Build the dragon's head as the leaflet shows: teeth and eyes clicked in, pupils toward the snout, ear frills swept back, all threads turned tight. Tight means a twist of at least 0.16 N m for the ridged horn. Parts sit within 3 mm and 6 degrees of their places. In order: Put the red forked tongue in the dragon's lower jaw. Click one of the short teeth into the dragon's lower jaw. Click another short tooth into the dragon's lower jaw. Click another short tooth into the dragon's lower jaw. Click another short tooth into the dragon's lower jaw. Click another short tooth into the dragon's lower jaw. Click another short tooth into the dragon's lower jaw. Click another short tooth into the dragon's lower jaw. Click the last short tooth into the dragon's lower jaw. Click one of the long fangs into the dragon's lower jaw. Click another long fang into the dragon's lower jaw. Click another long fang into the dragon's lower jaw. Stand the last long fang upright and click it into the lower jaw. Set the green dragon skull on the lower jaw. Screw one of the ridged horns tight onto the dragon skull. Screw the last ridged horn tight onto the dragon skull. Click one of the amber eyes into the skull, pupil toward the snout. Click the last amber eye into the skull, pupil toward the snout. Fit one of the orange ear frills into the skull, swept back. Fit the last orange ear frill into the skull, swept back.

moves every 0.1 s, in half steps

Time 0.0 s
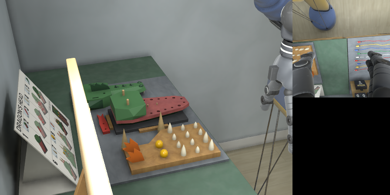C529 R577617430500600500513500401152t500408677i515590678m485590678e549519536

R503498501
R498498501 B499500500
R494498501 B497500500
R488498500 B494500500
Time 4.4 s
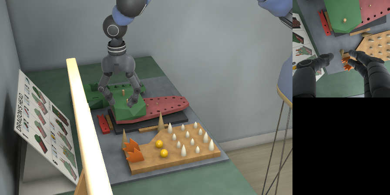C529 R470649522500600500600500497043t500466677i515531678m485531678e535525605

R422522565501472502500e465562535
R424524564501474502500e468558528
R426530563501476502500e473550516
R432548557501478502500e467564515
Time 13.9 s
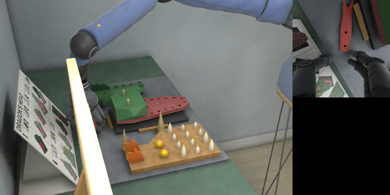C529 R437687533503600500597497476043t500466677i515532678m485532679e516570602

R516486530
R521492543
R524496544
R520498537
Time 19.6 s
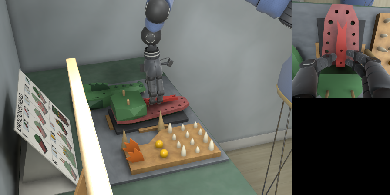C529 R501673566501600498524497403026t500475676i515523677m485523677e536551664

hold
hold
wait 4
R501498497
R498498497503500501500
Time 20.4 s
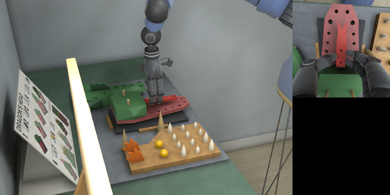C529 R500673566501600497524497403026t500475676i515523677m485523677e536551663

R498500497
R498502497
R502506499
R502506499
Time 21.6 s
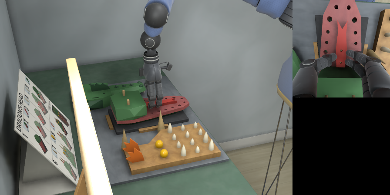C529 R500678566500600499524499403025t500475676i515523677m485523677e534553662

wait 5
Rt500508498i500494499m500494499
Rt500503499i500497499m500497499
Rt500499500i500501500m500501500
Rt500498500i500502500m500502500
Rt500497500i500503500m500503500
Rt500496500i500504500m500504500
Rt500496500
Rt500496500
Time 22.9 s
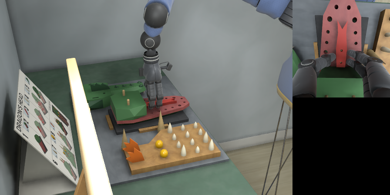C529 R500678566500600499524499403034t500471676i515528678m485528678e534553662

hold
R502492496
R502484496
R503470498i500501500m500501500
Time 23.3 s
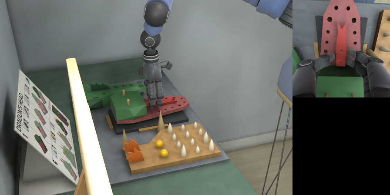C529 R500676565500600499524498403037t500469676i515529678m485528678e535553662

R502460499t500500501
R502468499i500501500m500502500
Rt500500501i500501500
hold
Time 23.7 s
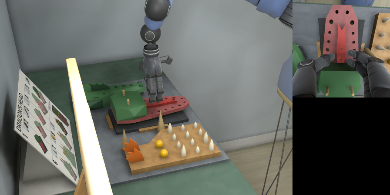C529 R500671566500600498524498403039t500469677i515530678m485530678e536550663

Rt500499500
R503496498t500503500i500498500m500498500
R503484498t500505500i500496500m500495500
R502472496i500496500
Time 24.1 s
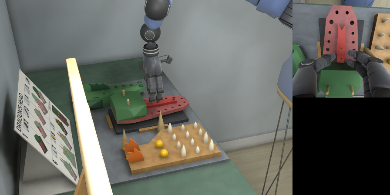C529 R500669565500600498524498403033t500472677i515528678m485528678e536550663

R504466488500504500500t500505500i500496500m500496500
R511470475500510500500t500504500i500496500m500496500
R520482451499522498500i500496500m500496500e490492471
R529492427496534498500t500504499
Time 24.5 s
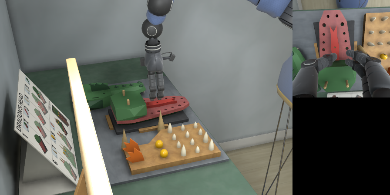C529 R502665558501600497513497401024t500476677i515523678m485523678e536547660

R534498412496546498500t500501500i500499500m500499500
R534498409495554499500t500503499i500498500m500498500
R534498412493558497500t500499500i500499500m500499500e474518457
R535500414492558498500e477518458
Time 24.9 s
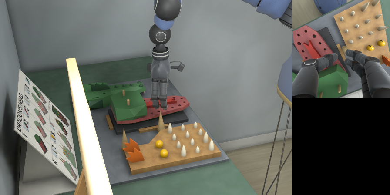C529 R509665540501600493473494404021t500478676i515521678m485521678e530550649

R536506413493556500500e475524454
R536518413493554500500e472532449
R530534421493548500500e471536452
R525548436494538501500
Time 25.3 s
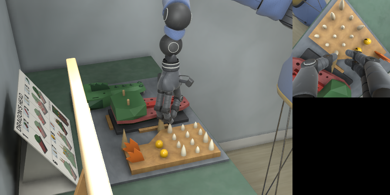C529 R515670522498599489440490421022t500477676i515521678m485521678e525554637

R518556459496524500500
R511560479
R504550495498502501500
R503536498
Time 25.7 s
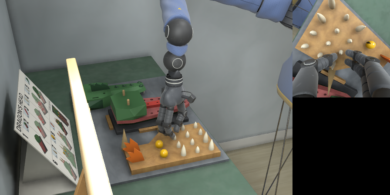C529 R517682519497599488434489425022t500477676i515521678m485521678e521563631

R503518498e497512502
hold
R502498499
hold
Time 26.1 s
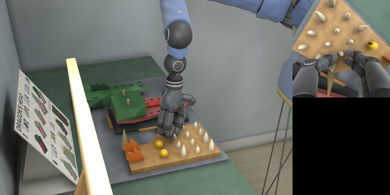C529 R517684518497599488435489425022t500477676i515521678m485521678e520564631

hold
hold
R502500499t500504500i500496500m500496500
R500502500
Rt500504500i500496500m500496500
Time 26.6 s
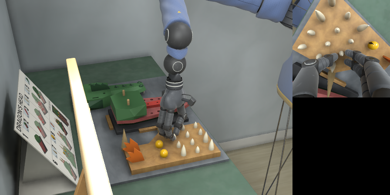C529 R517684519497599488435489425017t500480676i515519678m485519678e520565631

R502500499t500504500i500496500m500496500
Rt500504500i500496500m500496500
Ri500496500m500496500
R502500499t500504500i500496500m500496500
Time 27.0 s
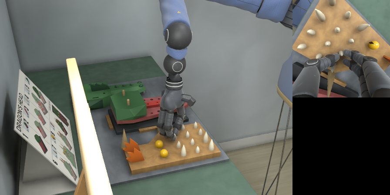C529 R517684519497599488435489425008t500484676i515515678m485514678e520565631

Ri500496500m500496500
Rt500504500i500501500m500496500
Rt500499500m500495500
Rt500499500i500499499m500499500
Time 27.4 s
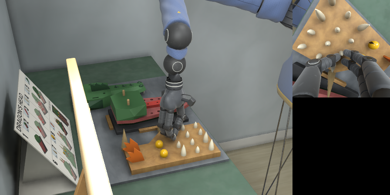C529 R517684519497599488435489425004t500486676i515515678m485510678e520565631

Rt500502499i500494498m500499499
Rt500506498i500492498m500497498
Rt500509496i500491497m500495497
R503496498t500509497
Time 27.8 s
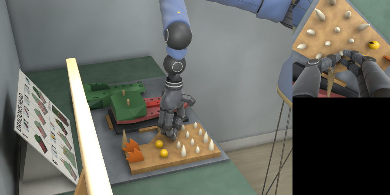C529 R517685519497599488435489425000t500487676i515513678m485507676e520565631

R503492498t500507497
R501484497m500499500
R502474499i500491497
R503458501
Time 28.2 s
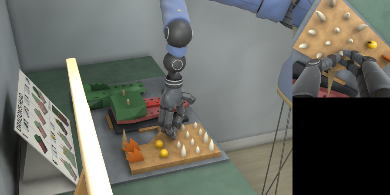C529 R517682519496599488435489425000t500488675i515514678m485505675e521563632

R502444508
R500438523500504500500e521462534
R500438542500508500500
R501450567500512500500
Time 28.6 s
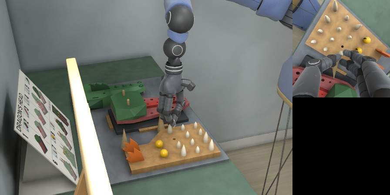C529 R517670524496599488433488427000t500488675i515514678m485504675e525556638

R499464587500516500500
R497480600502518499500e534500596
R496490603502520499500e539502596
R498496602502520499500e541508596
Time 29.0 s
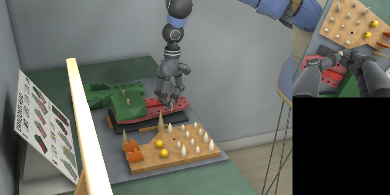C529 R515665545494599488424488436000t500488675i515514678m485504675e532555659

R500498600502522499500e543514600
R498496602502522499500e547516593
R499498603502520499500e553512592
R498500597503516501500e557492580
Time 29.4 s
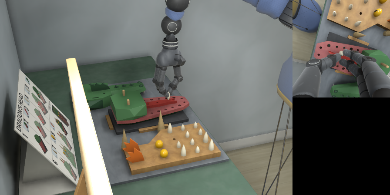C529 R515665567493599489415488449000t500488675i515514678m485504675e543557679

R499502584503512501500e553490569
R500514563502510499500e537504550
R500528542
R499534522
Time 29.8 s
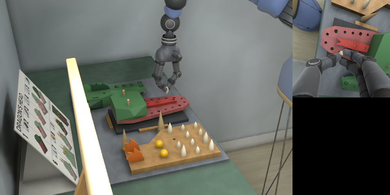C529 R514669581493599490411489455000t500488675i515514678m485504675e551557690

R500528507501502502500
R502514499
hold
hold
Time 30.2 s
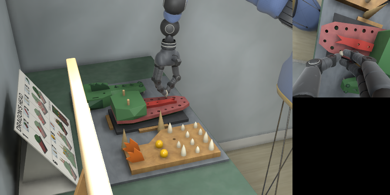C529 R514673583492599490411488456000t500488675i515514678m485504675e550560691

R503498498
hold
hold
R502502499
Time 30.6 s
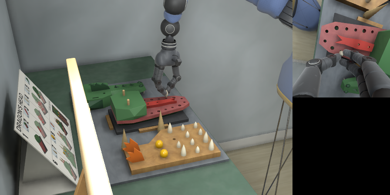C529 R514673583492599490411488456000t500488675i515514678m485504675e550560691

R502506499
R502506499
R502506499
R502504499
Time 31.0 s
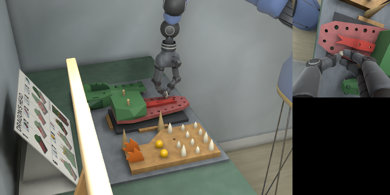C529 R514675583492599490411488456000t500488675i515514678m485504675e550561691

R502504499
hold
hold
hold
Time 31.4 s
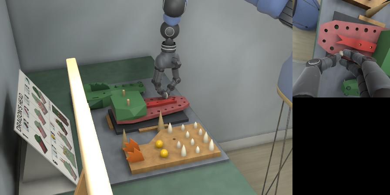C529 R514676583492599490411488456000t500488675i515514678m485504675e550562691

R502500496t500506498i500490496
R502504496
R501506497
R502508499
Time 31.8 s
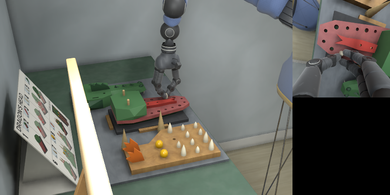C529 R514677583492599490411488456000t500488676i515514678m485504675e549562690

R503508498
R503510498
R502512499
R502514499e498506501
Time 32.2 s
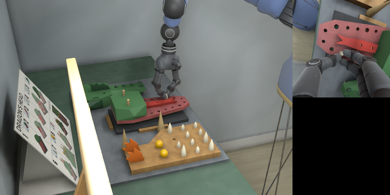C529 R514677583492599490411488456000t500489675i515514678m485504675e549563691

R502516499
Rt500507498i500491498m500499500
R502498499
R501498497
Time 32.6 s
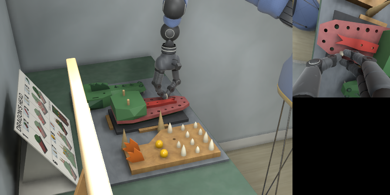C529 R514677583492599490411488456000t500489675i515514678m485504675e549562690

hold
hold
hold
hold
R502486496t500506497i500493497
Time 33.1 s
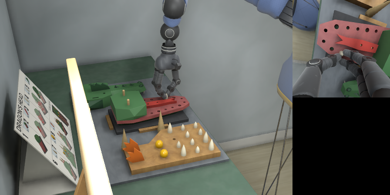C529 R514677583492599490411488456000t500489676i515514678m485504676e549562690

R503470493t500503499i500497499
R507466480500498500500t500499500i500501500m500501500
R514472461500494500500t500496501i500505501m500503500
R520486432500490500500t500488501i500512501m500514501e469480449
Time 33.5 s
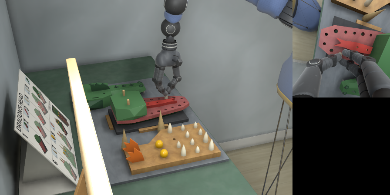C529 R515672579492599490412488454000t500489676i515513678m485505676e548559688

R524494408500486500500t500489501i500509500m500515502
R528498395500482500500i500506500m500513502
R530498391500478500500t500496500e448490410
R530496391500476500500m500503501e453486407
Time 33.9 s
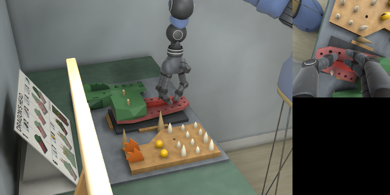C529 R520672558494599489418489443020t500478676i515522678m485520677e537555669

R531496393500476500500t500499500e457490405
R531498393500478500500e460496405
R531500393497480499500m500501500e464498405
R529510401497482499500e468506412
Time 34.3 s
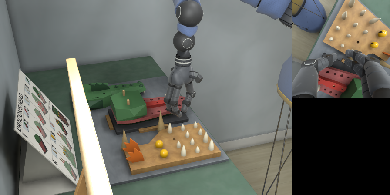C529 R526672535496599489429489431022t500477676i515522678m485521678e529552647

R522520417498486501500e471516424
R515536444498490501500e475530447
R511548468e479538468
R506546487e485534490
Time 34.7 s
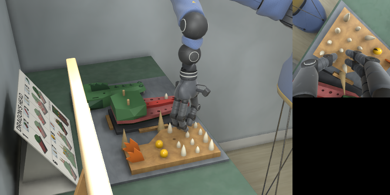C529 R530679522496599488434489425022t500477676i515522678m485522678e523556633

R502534496e490530499
R502518499
hold
hold
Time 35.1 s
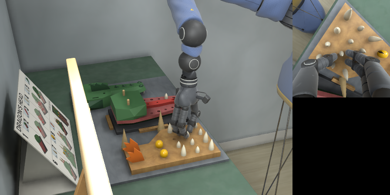C529 R530684522496599488434488426022t500477676i515522678m485522678e522559632

hold
R502500499t500505500i500495500m500495500
R501500502
R501500502i500495500m500495500
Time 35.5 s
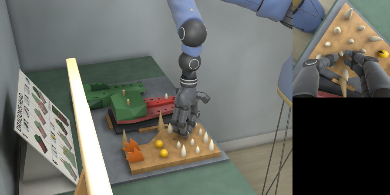C529 R530684522496599488434488426014t500481676i515518678m485518678e522560632

R502500499t500505500i500495500m500495500
Rt500504500i500495500m500495500
R502502496t500504500i500495500m500495500
Rt500504500i500498500m500495500
